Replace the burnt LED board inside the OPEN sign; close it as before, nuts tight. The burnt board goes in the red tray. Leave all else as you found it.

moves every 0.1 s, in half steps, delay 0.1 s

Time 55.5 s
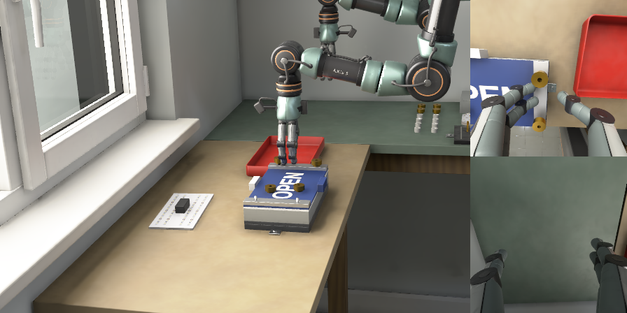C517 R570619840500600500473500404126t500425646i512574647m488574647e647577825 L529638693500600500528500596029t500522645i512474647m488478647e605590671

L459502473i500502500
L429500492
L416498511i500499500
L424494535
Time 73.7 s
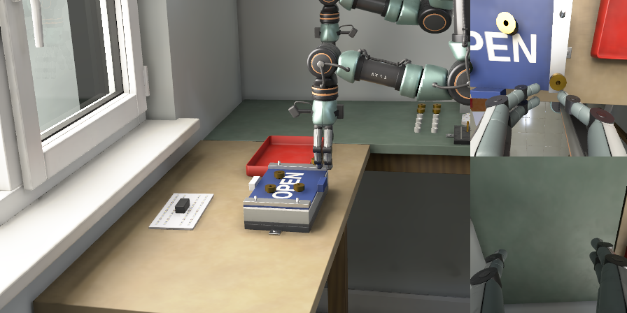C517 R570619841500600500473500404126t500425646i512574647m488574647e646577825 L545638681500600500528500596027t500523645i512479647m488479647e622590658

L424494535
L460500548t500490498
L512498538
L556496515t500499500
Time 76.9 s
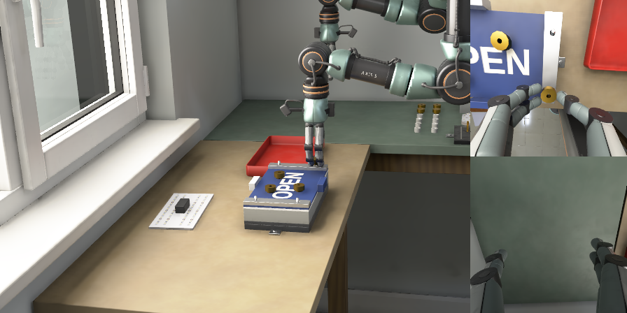C517 R570619841500600500473500404126t500425646i512574647m488574647e646577825 L542638686500600500527500596021t500520645i512482647m488482647e618591664

L501500498500478500500t500501500i500505500m500506500
L501500498500438500500i500502500m500506500
L501500498500410500500t500497499m500502499
L501500498502398501500t500490497i500504498m500504498
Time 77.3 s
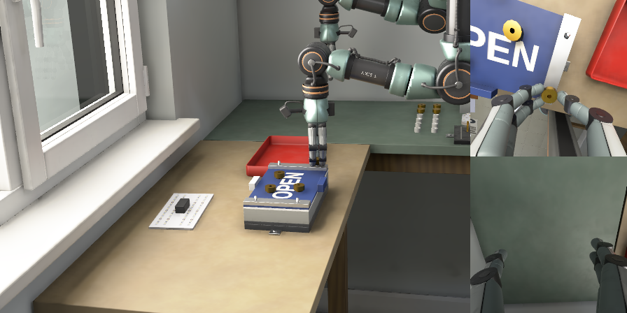C517 R570619841500600500473500404126t500425646i512574647m488574647e646577825 L542638686500600500496500600018t500521646i512485647m488487647e618591664

L501494498502416501500t500485495i500507497m500507496
L501486498500456500500t500486495i500508497m500509496
L500480494500508500500t500486495i500509497
L496480486500560500500
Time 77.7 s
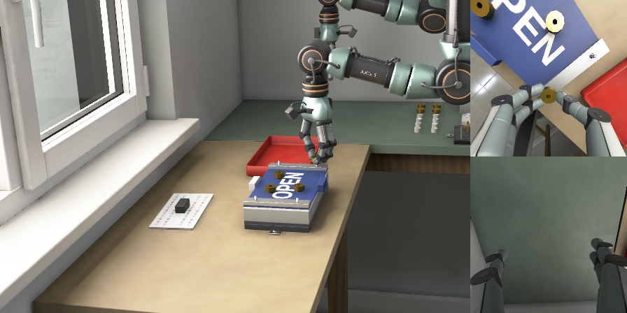C517 R570619841500600500473500404126t500425646i512574647m488574647e646577825 L542636686500600500452500588015t500518645i512485646m488487646e618591664

L493486478500594500500
L490494473500604500500t500488495i500510496m500509496
L486498466500602500500
L483498462500604500500
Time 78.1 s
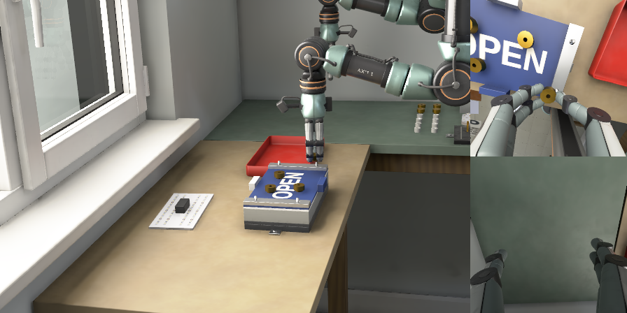C517 R570619841500600500473500404126t500425646i512574647m488574647e646577825 L540634681500600500518500598015t500518645i512485647m488487646e615590658

L484498461500604500500
L484498461500604500500
L484498461500604500500
L485498463499604502500
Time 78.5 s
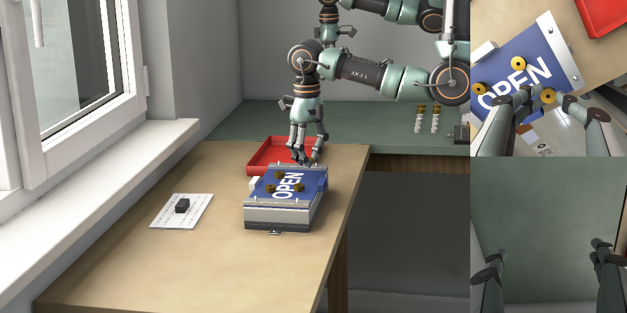C517 R570619841500600500473500404126t500425646i512574647m488574647e646577825 L536634673500600500582500557015t500518645i512485646m488487646e610589647

L488504468501606503500
L491512476500604500500
L495520484500584500500
L498526493500544500500
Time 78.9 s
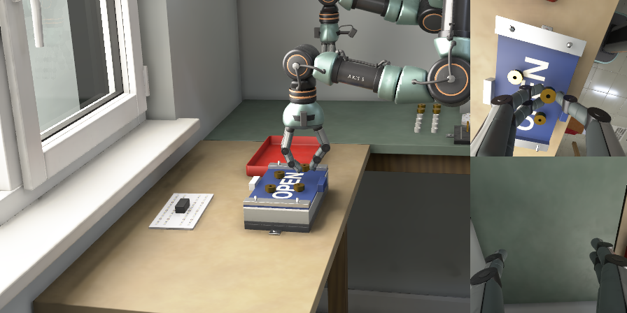C517 R570619840500600500473500404126t500425646i512574647m488574647e646577825 L533636667500600500599500484015t500518645i512485646m488487646e608586640

L501524498
L502516501
L503508499
L503502499
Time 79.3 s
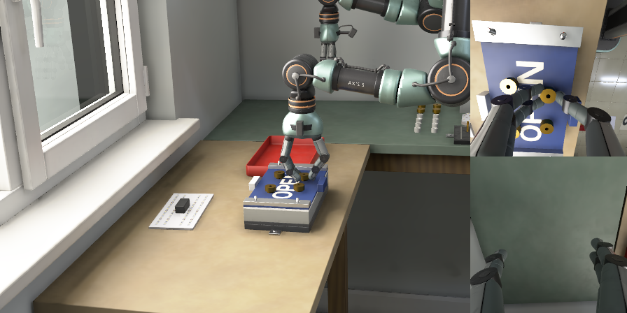C517 R570619841500600500473500404126t500425646i512574647m488574647e646577825 L533641666500600500596500473015t500518645i512485646m488487646e608586640

hold
hold
R498498480496524505500t500507500i500493500m500493500 Lt500493498i500506498m500505498
R497498459490552511500t500512500i500488500m500488500 Lt500499500i500501500m500501500
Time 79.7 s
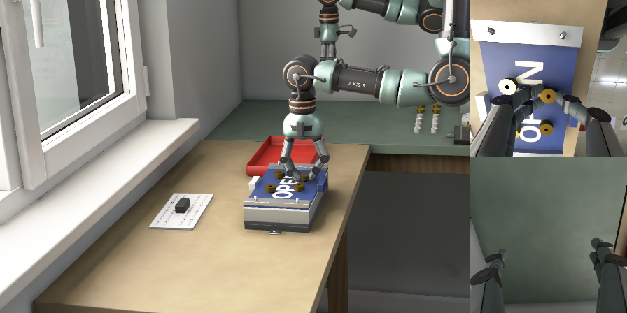C517 R570619840500600500471500404126t500425646i512574647m488574647e646577825 L533641666500600500596500473015t500518645i512485646m488487646e608586640

R497498442483574513500i500489500m500489500 L503498499500498500500t500501500i500499500m500499500
R496496433476586513500t500509499i500490499m500490499 L503494499500496500500t500503500i500497500m500497500
R494496426470594513500t500507500i500489500m500489500 L504466506504494501500t500503500i500496500m500496500
R494498426467594510500t500506500i500489500m500489500 L506438515508492503500t500507500i500492500m500490500
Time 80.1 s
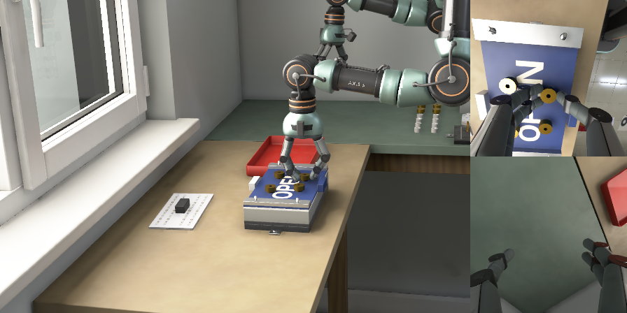C517 R568619825485598488419480445101t500440646i512558647m488558647e654578822 L533638667500600501597500476021t500521645i512482647m488484646e608586639

R492498425462594506500t500506500i500488500m500488500 L508448526513482505500t500515500i500484500m500483500
R493500428461590503500t500507500i500489500m500489500 L510474537520470505500t500522500i500478500m500476500
R494502426456590500500t500507500i500496500m500496500 L514480558530454504500i500481500m500480500
R493504428452586498500t500508500i500495500m500495500 L519476574539440503500
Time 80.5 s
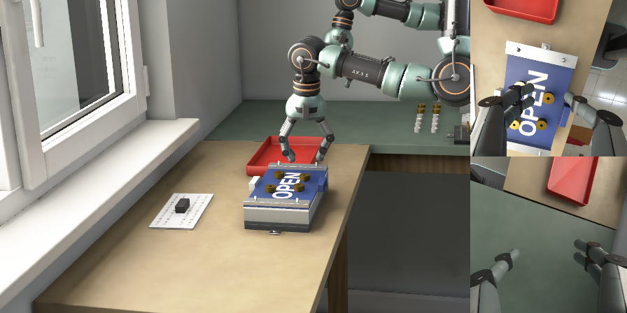C517 R566619810471593477404471507083t500446646i512546647m488546647e660580818 L535631674496599512600505493054t500537646i512466647m488466647e609585637

R493506428449584495500t500508500 L523476586547432497500t500504500
R494510426446584492500t500501500i500496500m500496500 L523480593553428493500
R493510428442580490500t500512500i500487499m500487499 L523484593557432488500
R493512428439576487500t500502500i500499500m500499500 L521488592559436482500i500499500
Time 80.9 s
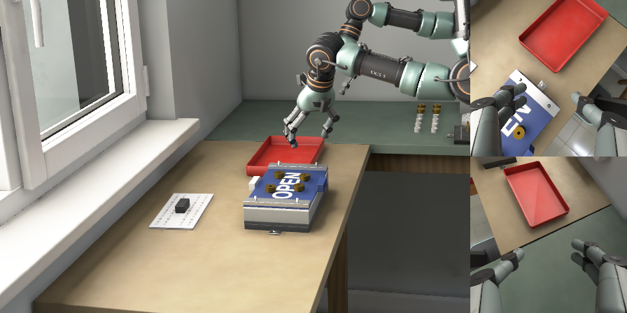C517 R563621794456583466430492571073t500453646i512543647m488543647e666584806 L539626694485590541590495544069t500544646i512458647m488458647e618586637

R492512425436572484500t500503500i500499500m500499500 L521492588558440478500
R493512430436566482500i500506500m500506500 L519496579552450478500
R496510446446554485500 L514498558538464481500
R497506459460538488500 L510498537528478486500
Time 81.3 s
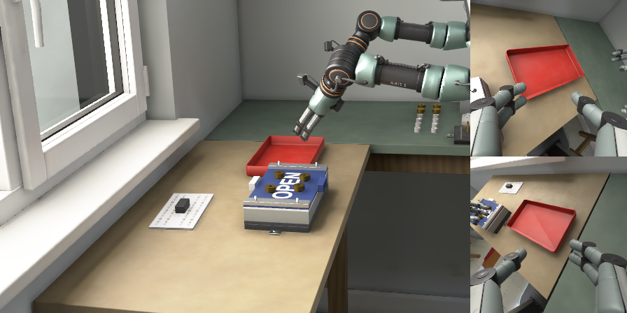C517 R561624778444570456476537590067t500457646i512541647m488541647e671587790 L543624713475571566562459567069t500544646i512457647m488458647e631587646

R499502478479518495500 L506498519515490493500
R501500492494506498500 L502500505
R501500498
hold
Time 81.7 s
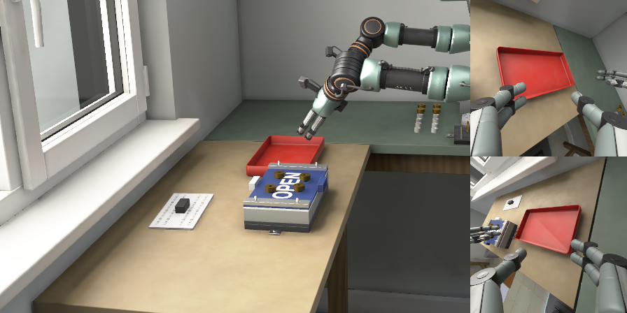C517 R560624774440566454489550586069t500457646i512542646m488542646e673587783 L544624716473566571554450567070t500544646i512457647m488458647e635587650

hold
R502498501
B500503500
B500510500
B500520500
